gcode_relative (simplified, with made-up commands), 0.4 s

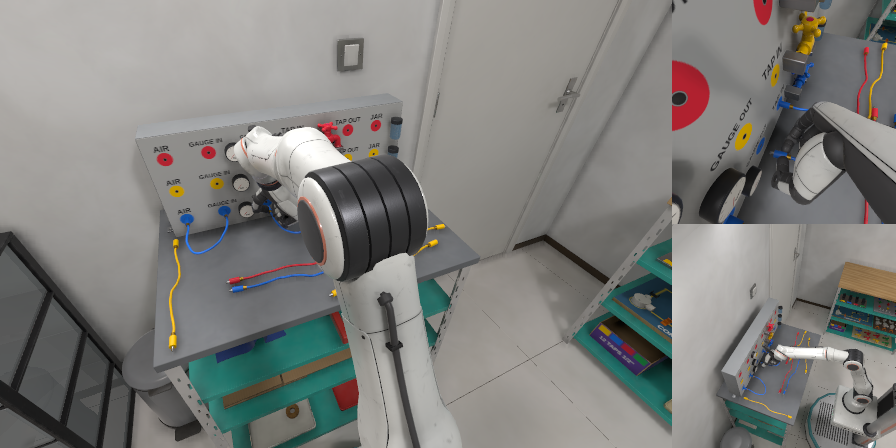R 763 10 45, 45 41 -79, 3 -89 -45, 0, tips 25 50 153, 26 79 156, 9 64 89, -14 61 80, -31 59 72. Base. Head -23 38. Camera 21 122 586, 72 -31 -62, -40 -92 0

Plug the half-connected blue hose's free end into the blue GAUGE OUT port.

G91 G1 X3.2 Y-3.2 Z-0.3 A2.9 B0.2 C-2.0 S0.0
M100 (thumb) 0.8 -1.2 1.7
M100 (index) -0.1 0.9 0.7
